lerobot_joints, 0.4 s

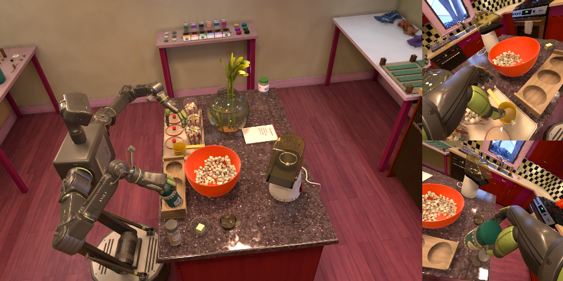R joints 126 73 -87 118 89 -80 57, 439 -274 1246, 16 24 -96, 99 -10 14, 56, tips 15 10 124, 24 82 126, 6 82 125, -10 43 56, -22 41 51. L joints 64 77 -39 119 96 -68 28, 429 253 1147, 1 -34 -94, -94 32 -12, 80, tips 15 1 124, 21 -95 125, 4 -95 125, -13 -95 122, -27 -93 108. Torso joints 451. Base. Camera 699 -1150 2267, -5 75 -66, 100 0 -7
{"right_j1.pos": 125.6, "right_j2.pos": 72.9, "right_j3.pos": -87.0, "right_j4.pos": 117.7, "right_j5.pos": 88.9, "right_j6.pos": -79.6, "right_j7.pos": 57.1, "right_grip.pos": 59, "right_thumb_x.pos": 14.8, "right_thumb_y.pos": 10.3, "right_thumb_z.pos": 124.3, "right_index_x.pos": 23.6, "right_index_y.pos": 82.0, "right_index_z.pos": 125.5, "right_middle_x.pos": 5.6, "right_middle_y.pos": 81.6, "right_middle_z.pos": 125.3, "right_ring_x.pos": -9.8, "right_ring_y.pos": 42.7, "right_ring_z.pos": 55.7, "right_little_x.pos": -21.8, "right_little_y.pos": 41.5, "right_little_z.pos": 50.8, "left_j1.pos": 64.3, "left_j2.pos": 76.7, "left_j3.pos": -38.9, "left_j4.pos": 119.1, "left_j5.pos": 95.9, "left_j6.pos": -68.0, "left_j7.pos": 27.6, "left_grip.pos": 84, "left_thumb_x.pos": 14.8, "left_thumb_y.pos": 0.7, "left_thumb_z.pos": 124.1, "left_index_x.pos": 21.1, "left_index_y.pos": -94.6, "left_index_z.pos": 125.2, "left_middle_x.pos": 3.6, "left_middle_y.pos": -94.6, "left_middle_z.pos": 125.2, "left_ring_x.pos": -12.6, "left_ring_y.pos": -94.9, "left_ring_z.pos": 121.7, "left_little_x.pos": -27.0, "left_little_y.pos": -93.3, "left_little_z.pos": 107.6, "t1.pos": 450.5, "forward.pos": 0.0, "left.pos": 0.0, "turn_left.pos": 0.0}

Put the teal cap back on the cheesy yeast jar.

{"right_j1.pos": 125.8, "right_j2.pos": 80.8, "right_j3.pos": -84.1, "right_j4.pos": 115.8, "right_j5.pos": 92.6, "right_j6.pos": -80.9, "right_j7.pos": 30.1, "right_grip.pos": 43, "right_thumb_x.pos": 16.9, "right_thumb_y.pos": 43.4, "right_thumb_z.pos": 117.3, "right_index_x.pos": 22.0, "right_index_y.pos": 66.0, "right_index_z.pos": 123.5, "right_middle_x.pos": 5.7, "right_middle_y.pos": 64.1, "right_middle_z.pos": 120.9, "right_ring_x.pos": -10.7, "right_ring_y.pos": 42.5, "right_ring_z.pos": 55.8, "right_little_x.pos": -21.4, "right_little_y.pos": 41.3, "right_little_z.pos": 51.1, "left_j1.pos": 63.8, "left_j2.pos": 78.1, "left_j3.pos": -38.8, "left_j4.pos": 118.5, "left_j5.pos": 96.9, "left_j6.pos": -68.8, "left_j7.pos": 25.2, "left_grip.pos": 84, "left_thumb_x.pos": 14.7, "left_thumb_y.pos": 0.7, "left_thumb_z.pos": 124.0, "left_index_x.pos": 21.2, "left_index_y.pos": -94.5, "left_index_z.pos": 125.2, "left_middle_x.pos": 3.7, "left_middle_y.pos": -94.7, "left_middle_z.pos": 125.2, "left_ring_x.pos": -12.6, "left_ring_y.pos": -95.3, "left_ring_z.pos": 121.5, "left_little_x.pos": -27.6, "left_little_y.pos": -95.7, "left_little_z.pos": 106.4, "t1.pos": 450.5, "forward.pos": 0.0, "left.pos": 0.1, "turn_left.pos": 0.0}
